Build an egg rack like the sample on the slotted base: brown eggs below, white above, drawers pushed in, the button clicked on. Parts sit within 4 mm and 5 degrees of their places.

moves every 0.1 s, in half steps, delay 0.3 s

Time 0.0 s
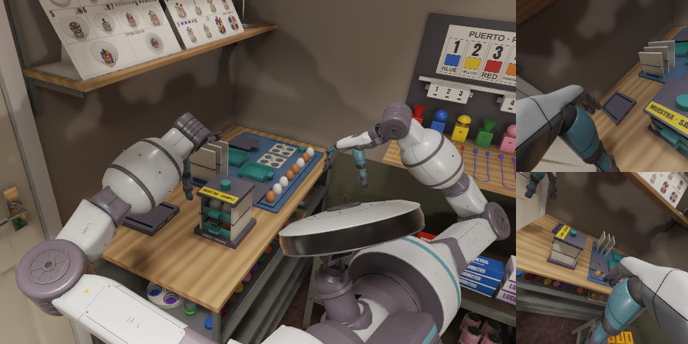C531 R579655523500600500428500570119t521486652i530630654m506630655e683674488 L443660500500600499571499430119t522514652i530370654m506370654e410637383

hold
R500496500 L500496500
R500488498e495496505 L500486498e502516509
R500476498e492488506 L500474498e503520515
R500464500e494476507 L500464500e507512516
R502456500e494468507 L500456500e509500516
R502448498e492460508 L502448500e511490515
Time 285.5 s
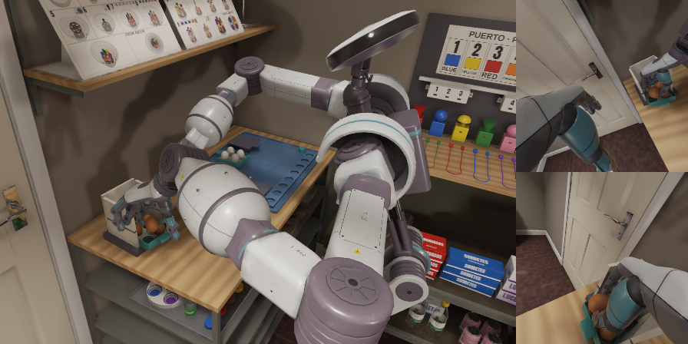C531 R420698506501598481401498485021t521530653i522587654m509555579e497605617 L438655442500600500596500471119t522514652i530370654m506370654e532604341

R550442480e508462510
R551434483500498502500e510452508
R537430510507494506500
R518434545514488511500
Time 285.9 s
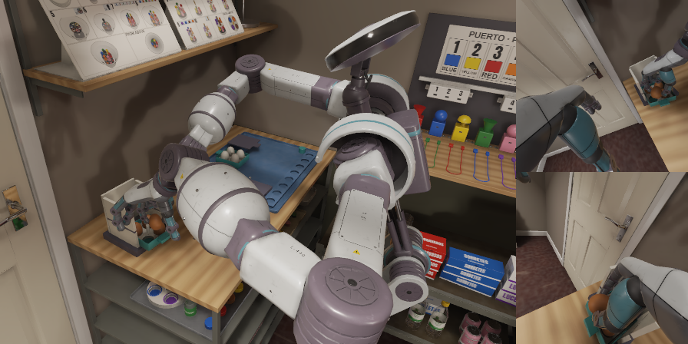C531 R427691504501598481401498485021t521530653i522587654m509555579e498601618 L438655442500600500596500471119t522514652i530370654m506370654e532604341

R509446570519484515500
R509456580520482519500e546450549
R510466584522482519500e551456555
R511476587522480519500e554466553
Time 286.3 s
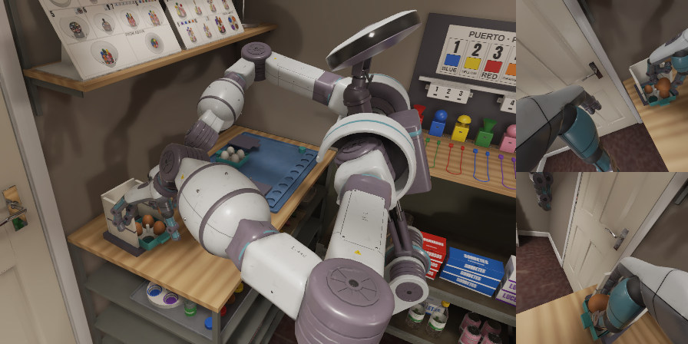C531 R432678511494599489403492478021t521530653i522587654m509555579e504590625 L438655442500600500596500471119t522514652i530370654m506370654e532604341

R511490587522480521500e555482556
R511504589524480522500e555494556
R511520589524482522500e553510555
R509526586522482521500e553522555
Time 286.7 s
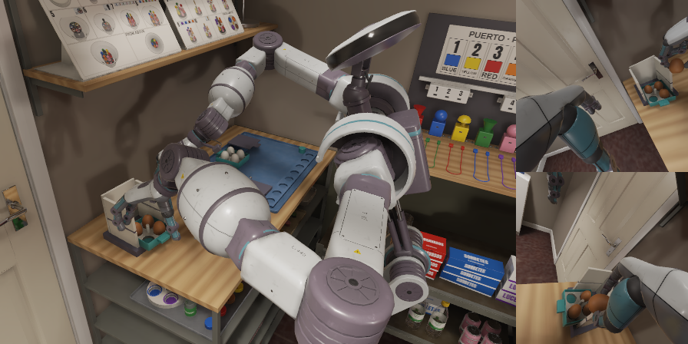C531 R433673529479598503409481462021t521530653i522587654m509555579e515583636 L438654442500600500596500471119t522514652i530370654m506370654e532604341

R514542585522482519500e553534555
R512544585522482519500t502510498i501491498m500501499e556538554
R509540580522482521500e555536547
R513558579521482517500e553550545
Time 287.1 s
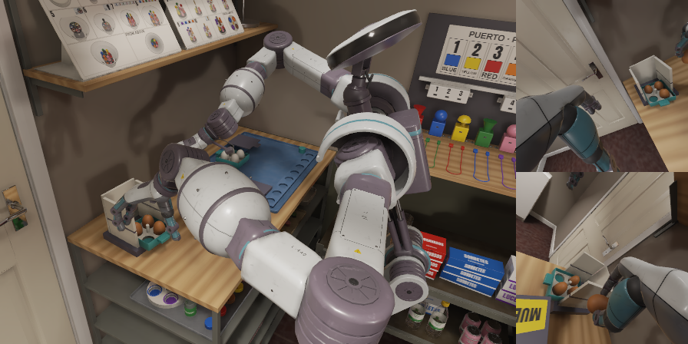C531 R435679551461591516420475445017t522533653i523585654m509555579e526588648 L438655442500600500596500471119t522514652i530370654m506370654e532605341

R511560576521484517500e554554543
R508564572518486519500e551558538
R509576559515488516500
R506582546512490511500
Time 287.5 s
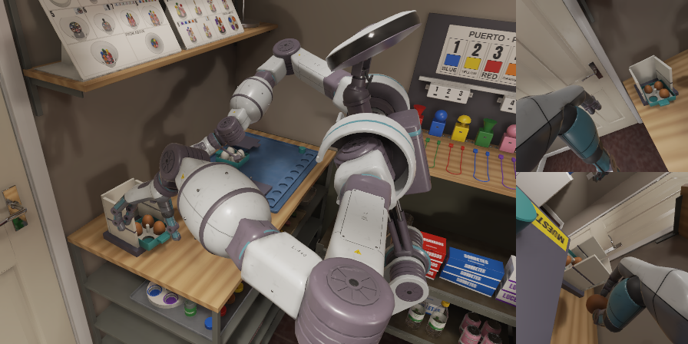C531 R436688565448583522430474433017t523533653i523585654m509556578e538597658 L438654442500600500596500471119t522514652i530370654m506370654e532604341

R504584530508492508500e518570510
R502582519e508564502
R502566509502498502500e502550498
R502544502
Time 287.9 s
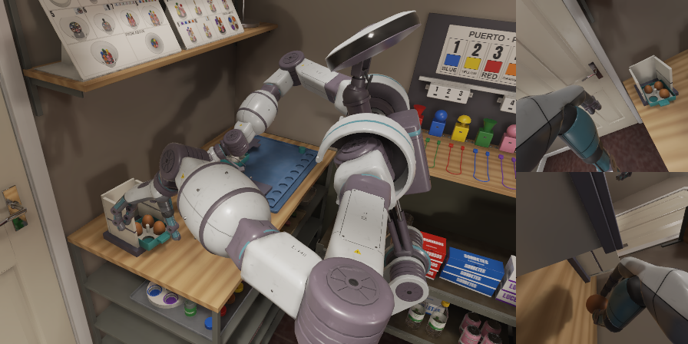C531 R437704575439575525437475426017t523533653i523585654m509556578e545611662 L438654442500600500596500471119t522514652i530370654m506370654e532604341

R500520498
R500506498
hold
hold
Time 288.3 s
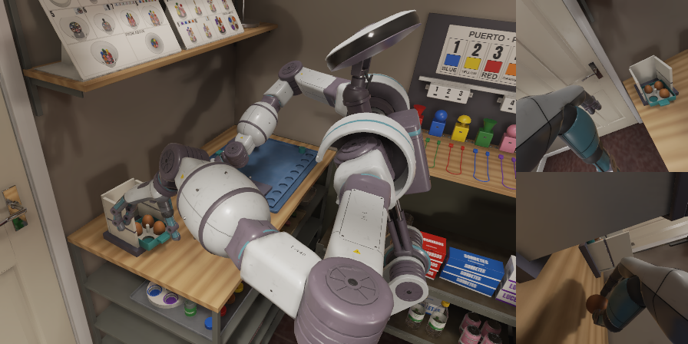C531 R437714577438575525438475426017t523533653i523585654m509556578e545619662 L438655442500600500596500471119t522514652i530370654m506370654e532604341

R500508500
R500514500
R500518500
R500516502
Rt500509498i501491498
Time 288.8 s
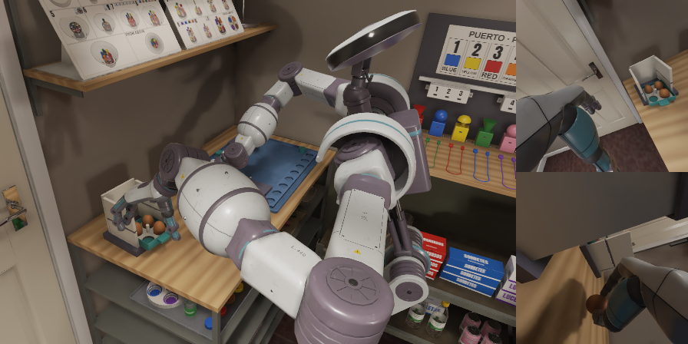C531 R437715577438575525438475426017t523533653i523585654m509556578e545621662 L438655442500600500596500471119t522514652i530370654m506370654e532604341

hold
hold
Rt500506499i501493499
Rt500502500i500498500
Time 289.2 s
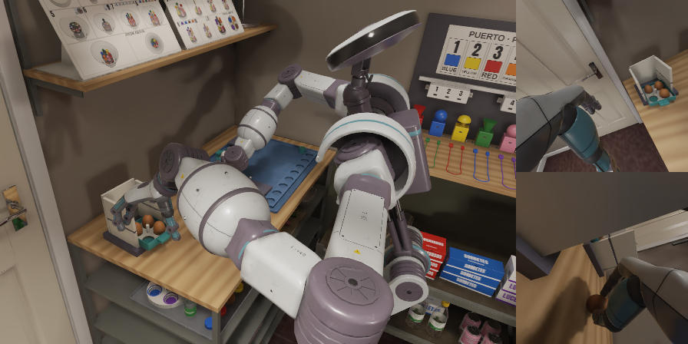C531 R437717577438575525438474426017t522533653i523585654m509556578e545622662 L438655442500600500596500471119t522514652i530370654m506370654e532604341

Rt500499500i500501500
hold
R500502500t500499500i500501500
Ri500501500
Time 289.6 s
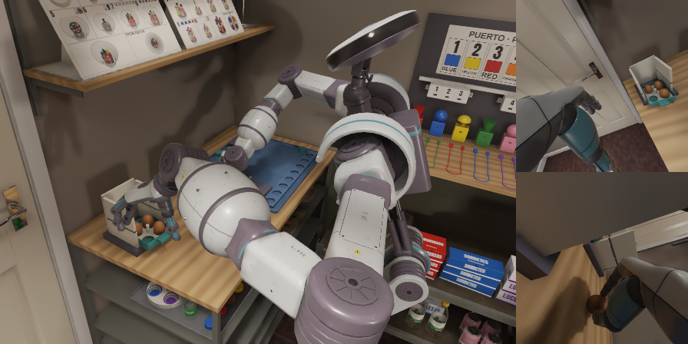C531 R437717577438575525438474426018t522532653i522586654m509556578e545622662 L438655442500600500596500471119t522514652i530370654m506370654e532604341

Rt501497500i500503500
Rt501496500i500504500
Rt500496500m500500501
Rt499496500m500499507
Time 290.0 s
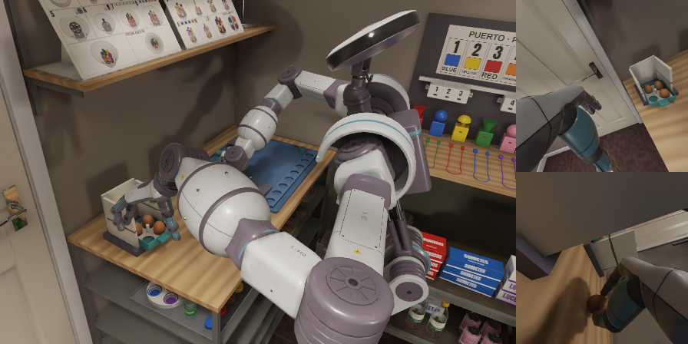C531 R437718577438575525438474426021t522531653i522588654m509556578e545622662 L438655442500600500596500471119t522514652i530370654m506370654e532604341

hold
hold
hold
hold
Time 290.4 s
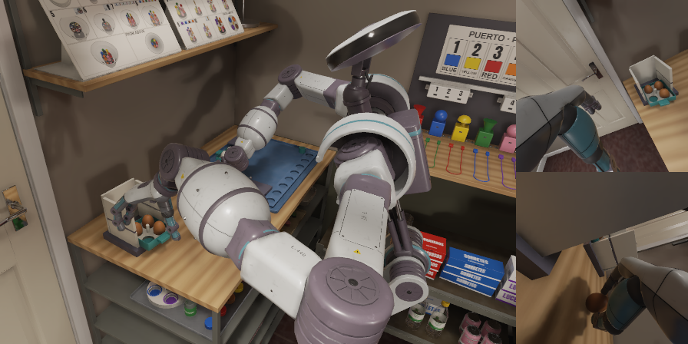C531 R437718577438575525438474426027t522526653i522591654m509555584e545622662 L438655442500600500596500471119t522514652i530370654m506370654e532604341

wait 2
Rt500496500i499504500m500499503
Rt500493500i499506500m500499505
Ri499506500m500500506
Ri500503500
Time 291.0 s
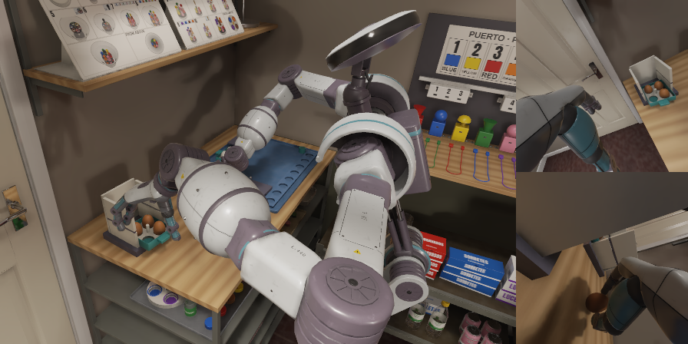C531 R437718577438575525438474426027t522525653i522591654m509555585e545622662 L438655442500600500596500471119t522514652i530370654m506370654e532604341

hold
Rm500500501
R500498500497500497500
R498496500492504490500
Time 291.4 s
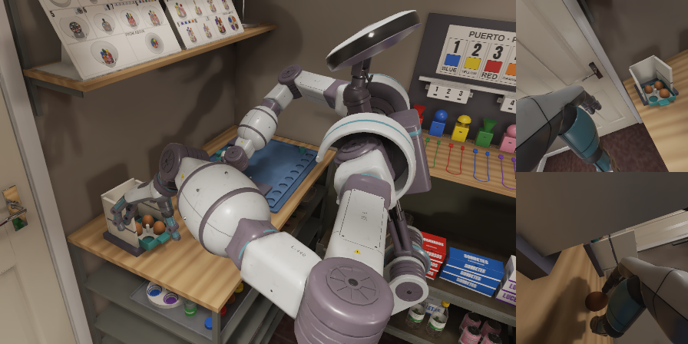C531 R437718577438575525438474426037t522519653i522597654m509555592e545622662 L438655442500600500596500471119t522514652i530370654m506370654e532604341

R495496503485506484500
R493494503478508479500
R493494505475510474500e485458495
R491492504474512471500
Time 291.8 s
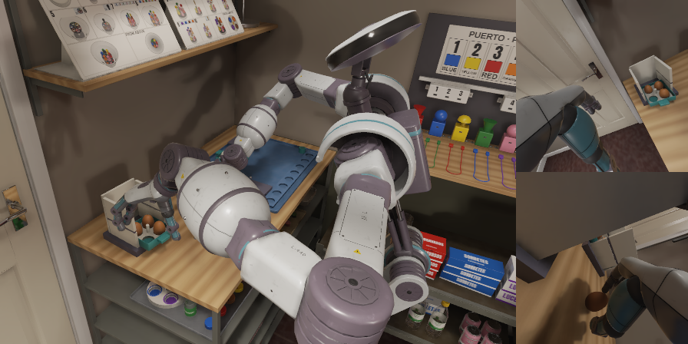C531 R437717577443579522435474428037t522518653i522597654m509554592e544620661 L438655442500600500596500471119t522514652i530370654m506370654e532604341

R491494504474510471500
R493496505476510472500
R491492502475512474500
R493492505477518476500
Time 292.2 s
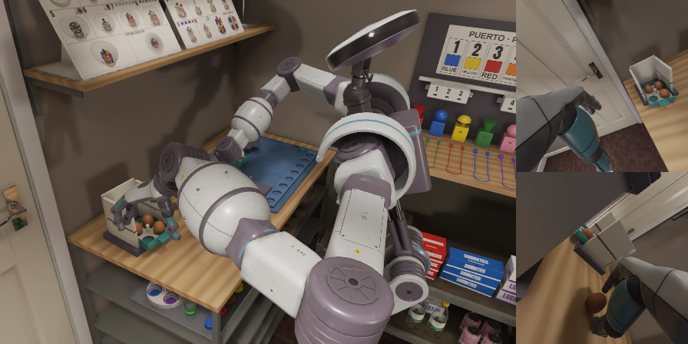C531 R436717577461592510425475438037t522518653i522597654m509554592e541612660 L438655442500600500596500471119t522514652i530370654m506370654e532604341

R495496503478522479500
R496498501482526481500
R496498501484530482500e486486491
R497496503485530484500
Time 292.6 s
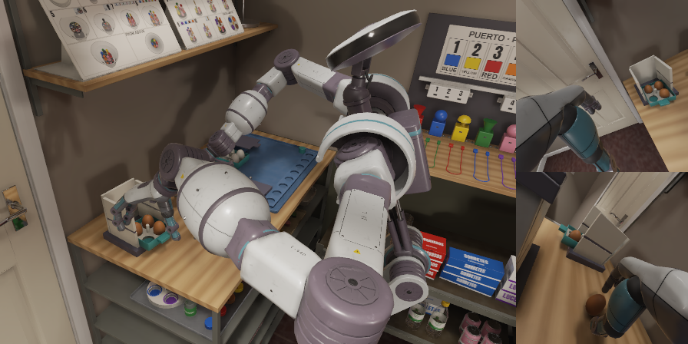C531 R436716577478597497415479452037t522518653i522597654m509554592e538605658 L438655442500600500596500471119t522514652i530370654m506370654e532604341

R497498503485530484500
R498498502483530484500
R498498502485530484500e500508500
R498498502487526485500
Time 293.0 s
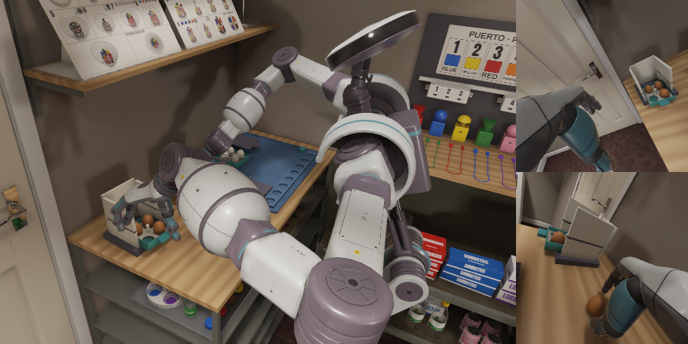C531 R435716577489599487404487476037t522518653i522597654m509554592e536603657 L438655442500600500596500471119t522514652i530370654m506370654e532604341

R498498502490520490500
R498500502494514492500
R500502502495508495500
hold
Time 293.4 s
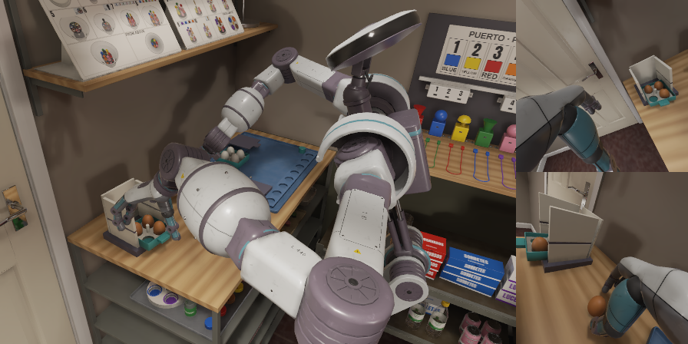C531 R435715577496598480400494493037t522518653i522597654m509554592e536604657 L438655442500600500596500471119t522514652i530370654m506370654e532604341

hold
hold
R499506496t500504500i500497500
R498514491502502500500t500502500i500498500
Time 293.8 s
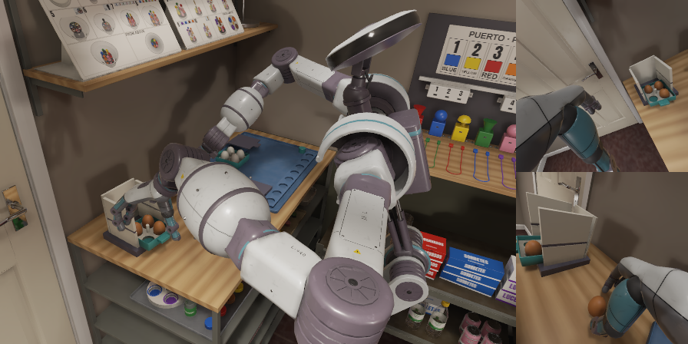C531 R435715577497597478400496496037t522518653i522597654m509554592e536604657 L438655442500600500596500471119t522514652i530370654m506370654e532604341

R498520491t500506500i501495500m500500498
R497516495t500502500i500498500m500500501
R500510500t500502500i500498500m500500501
Rt500506499i500494499m500500498
Rt499500500i499500500m499500500
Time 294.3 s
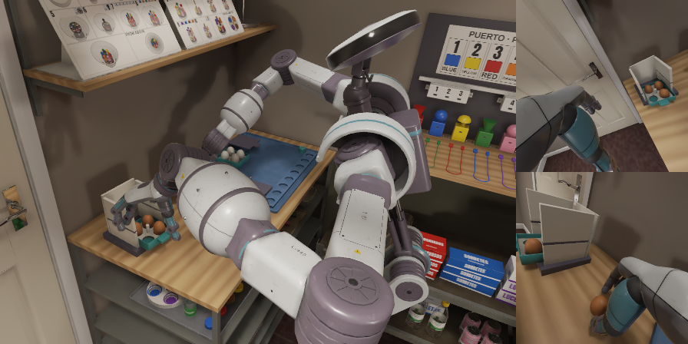C531 R435718576497598479400496497031t522522653i522593654m509555591e534607656 L438655442500600500596500471119t522514652i530370654m506370654e532604341

hold
Rt500500501i500500501m500500502
Rt500504500i500496500
Rt500505500
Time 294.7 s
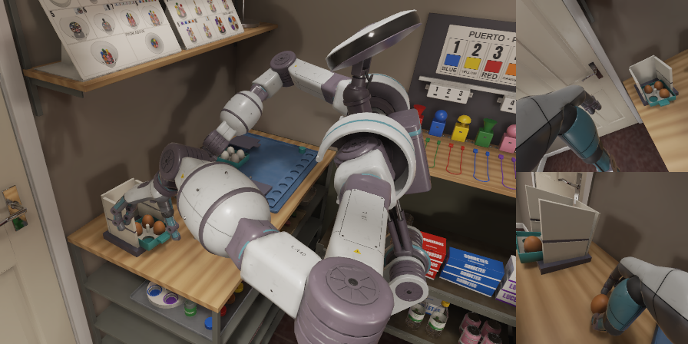C531 R435719576497598479400496497029t521524653i522592654m508554592e535608656 L438655442500600500596500471119t522514652i530370654m506370654e532604341

Rt500505500i501495500
Rt500504500
Rt500504500i501496500
Rt500501500i500498500
Rt500505499i500495499m500500498
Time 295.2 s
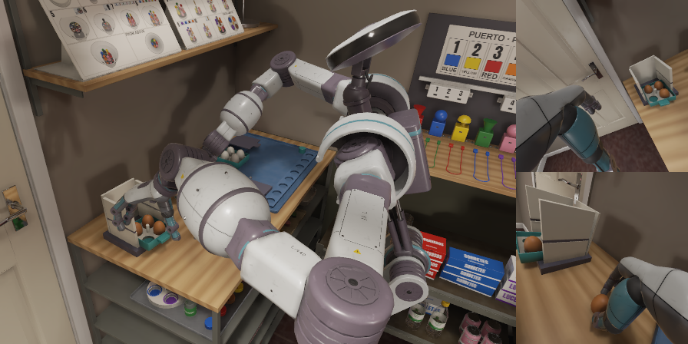C531 R435719576497598479400496497021t522529653i522588655m509554593e535608656 L438655442500600500596500471119t522514652i530370654m506370654e532604341

Rt501509498i501491498m500499496
Rt501510498i501490498
Rt501511498i502489498m500500496
Ri501489498m500500496
Rm500500496
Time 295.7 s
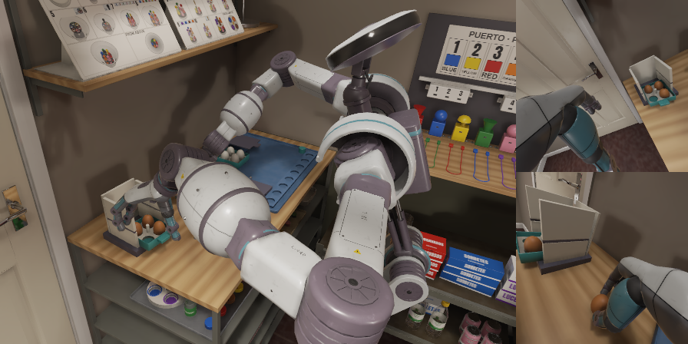C531 R435719576497598479400496497019t522531653i523586655m509554590e535608656 L438655442500600500596500471119t522514652i530370654m506370654e532604341

Rm500500496
hold
R500486498m500500496
R501460496
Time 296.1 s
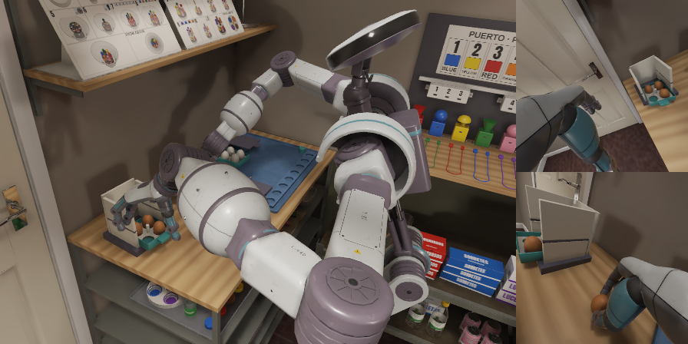C531 R435719576497598479400496497019t522531653i522586655m509554585e535608656 L438655442500600500596500471119t522514652i530370654m506370654e532604341

R505434485m500501497
R516420467e504444499
R524416450500498498500
R527420436m500501499
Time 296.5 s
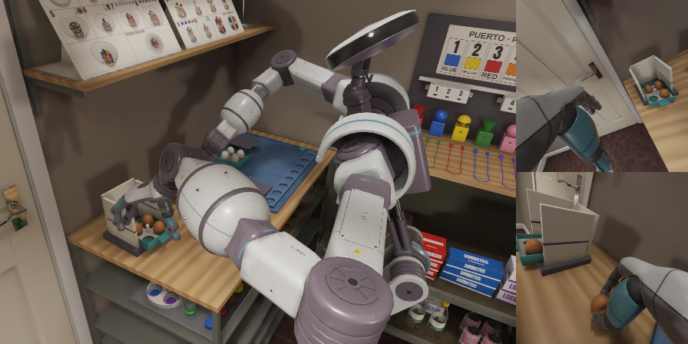C531 R435714575496598479400496497019t522531653i522586655m509554581e536603657 L438655442500600500596500471119t522514652i530370654m506370654e532604341

R528426430500498498500
R527428428e487456485
R522428429498496500500e484452480
R517426426e479450475
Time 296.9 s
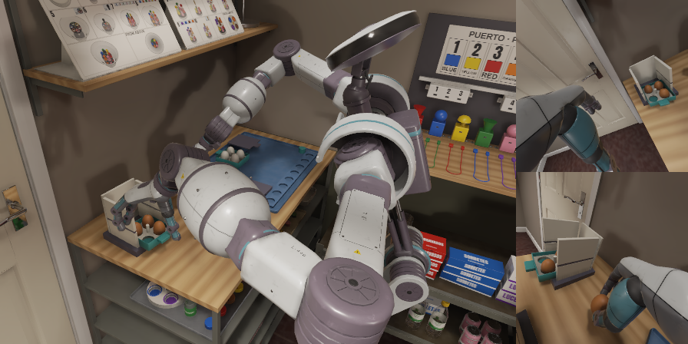C531 R440697564497598479400496497019t522531653i522585655m509556579e535593655 L438655442500600500596500471119t522514652i530370654m506370654e532604341

R512432421e469454466
R505444415500496498500e456458457
R494462408e444472448
R481482401500496500500e432486437
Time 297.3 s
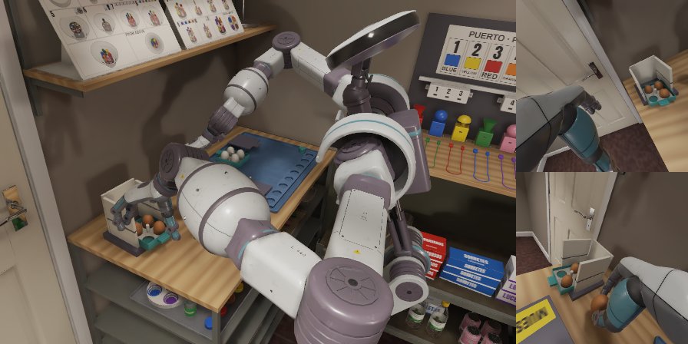C531 R445682549497598478400496495020t522531653i522585655m509556579e531584650 L438654442500600500596500471119t522514652i530370654m506370654e532604341

R469502403498496500500e427504432
R461524409e426516430
R453536418500496500500
R449550425
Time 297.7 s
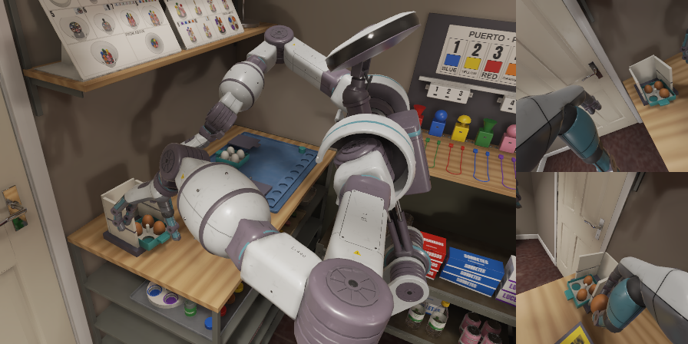C531 R443675530498598478400496492020t522531653i522585655m509556579e517580638 L438655442500600500596500471119t522514652i530370654m506370654e532605341

R446556430500498500500e439548435
R445560434e442548429
R445560453500498502500e456548443
R448566486e473550467
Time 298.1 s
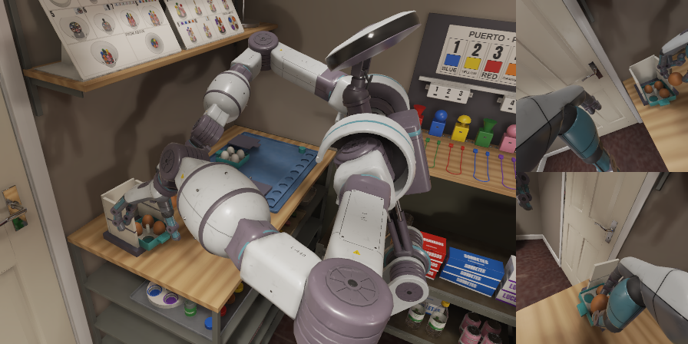C531 R433683513500598479401498490020t522531653i522585655m509556579e503588622 L438655442500600500596500471119t522514652i530370654m506370654e532604341

R457558511e487542487
R469544520e494536499
R480524514e499524504
hold
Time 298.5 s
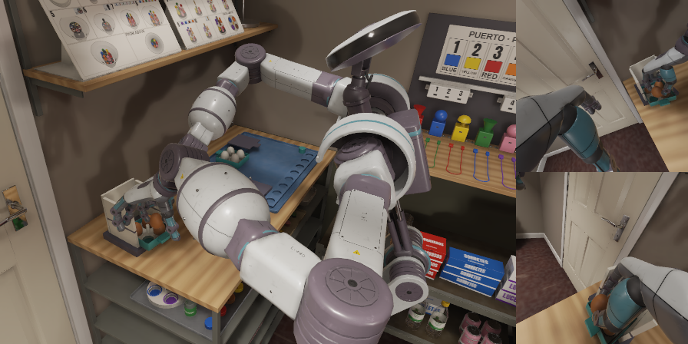C531 R422696505501598479401498489020t522531653i522585655m509556579e496596613 L438655442500600500596500471119t522514652i530370654m506370654e532604341

hold
R500500500
hold
R495506503
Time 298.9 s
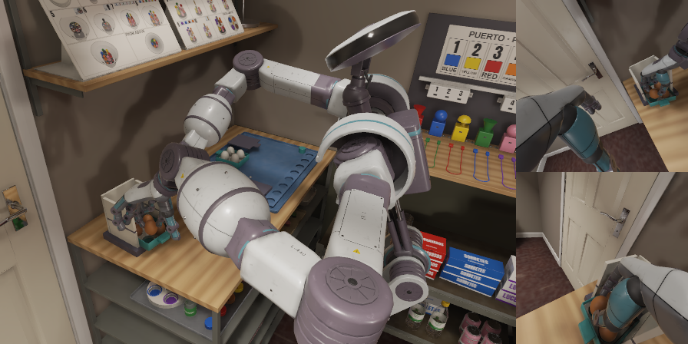C531 R418700507500598478401498489018t522532653i523585655m509556579e496599614 L438654442500600500596500471119t522514652i530370654m506370654e532604341

R487518505
R482528506500502500500
R480532506
R485530503e494518490
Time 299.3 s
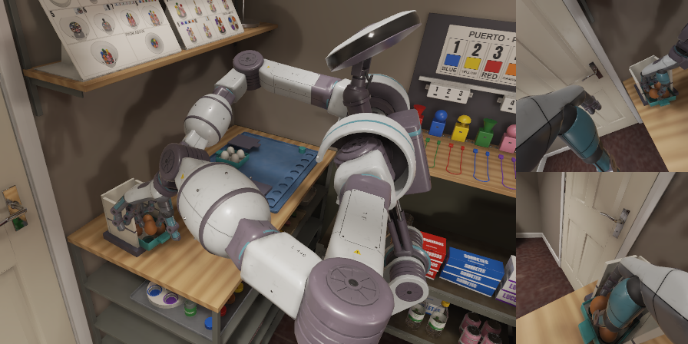C531 R418701507500598478401497489018t522532653i523585655m509556579e495600613 L438655442500600500596500471119t522514652i530370654m506370654e532604341

R492528500
R496524499
R500520500
R500512500
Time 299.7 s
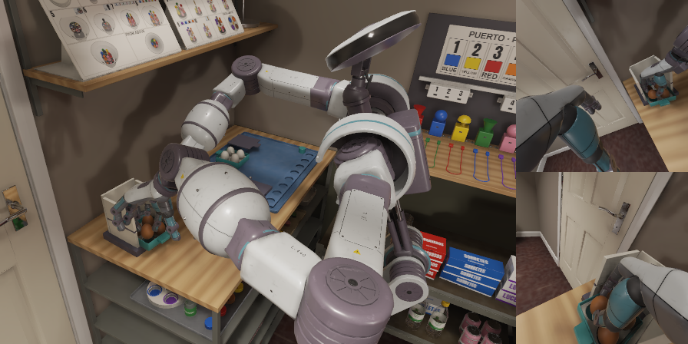C531 R414708508500598478401498490018t522532653i523585655m509556579e494604612 L438655442500600500596500471119t522514652i530370654m506370654e532604341

hold
hold
R500500500
hold
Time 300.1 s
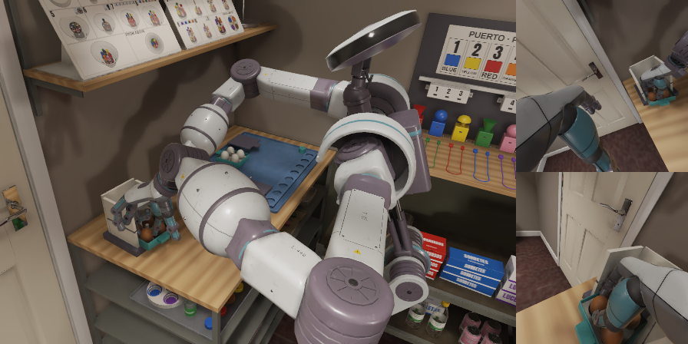C531 R414711508500598478401497490018t522532653i523584654m509556579e494607611 L438654442500600500596500471119t522514652i530370654m506370654e532604341

hold
hold
R500500500
hold
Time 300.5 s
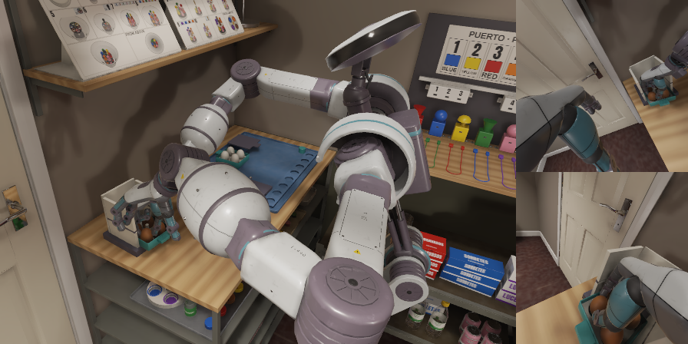C531 R414710508500598478401497490018t522532653i523584655m509556579e494607611 L438655442500600500596500471119t522514652i530370654m506370654e532604341

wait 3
Rt500505499i501495499
Rt500499500i500501500
hold
Rt500499500i500501500
Rt500499500
Rt500498500i500501500
Ri499502500
hold
R502496500t500499500i500501500m500499505
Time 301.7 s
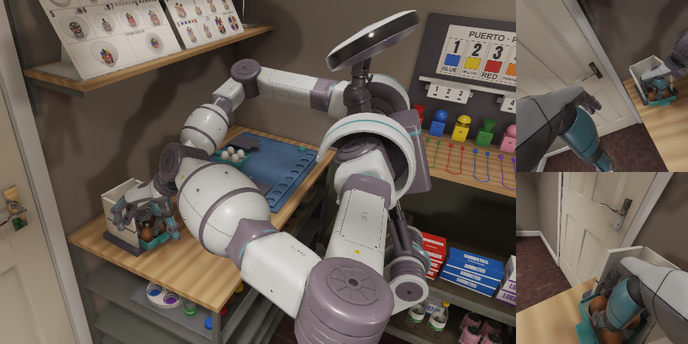C531 R414710508500598478401497490021t522530653i523586655m509556579e494607611 L438655442500600500596500471119t522514652i530370654m506370654e532604341

R502490502m500500507
R503482503m500500507
R508476502m500500507
R513466499m500499506
R515456497m500500503e506466508
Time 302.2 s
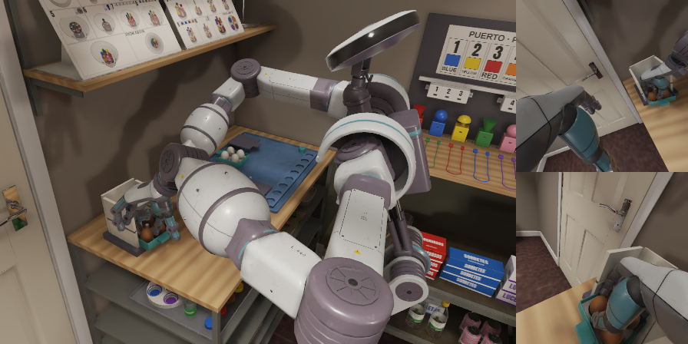C531 R414709508500598478401497490023t522528653i522588655m509555585e494606612 L438655442500600500596500471119t522514652i530370654m506370654e532604341

R515458497m500500502e506468508
R513468497m500500502e505474505
R509484498e503484503
R502492500
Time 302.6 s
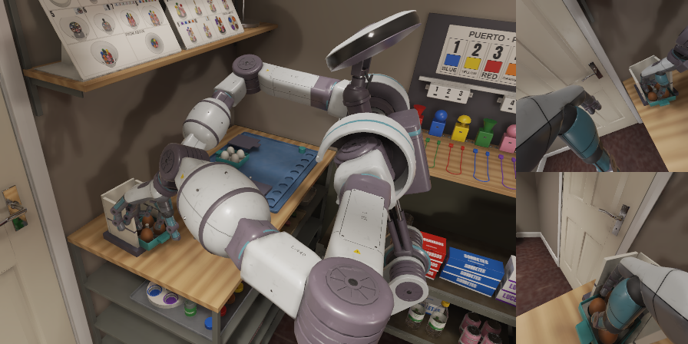C531 R417702508499598478401497490023t522528653i522588655m509555591e496600614 L438655442500600500596500471119t522514652i530370654m506370654e532604341

hold
hold
R502498498500502500500
R514494491502508500500
